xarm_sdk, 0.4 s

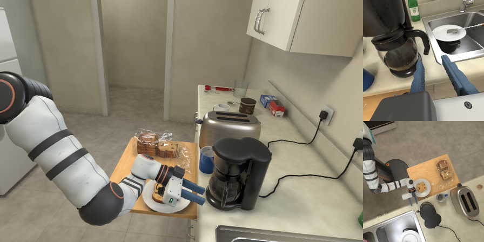R 228 -577 137, -7 -93 -35, -99 2 13, 40. Camera -311 -512 667, 89 3 -45, 7 -100 7
arm.set_servo_cartesian([227.6, -576.6, 136.8, 159.4, -68.0, -72.1])
arm.set_gripper_position(355)

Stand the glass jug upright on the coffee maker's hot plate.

arm.set_servo_cartesian([227.3, -606.2, 135.8, 157.4, -71.7, -69.3])
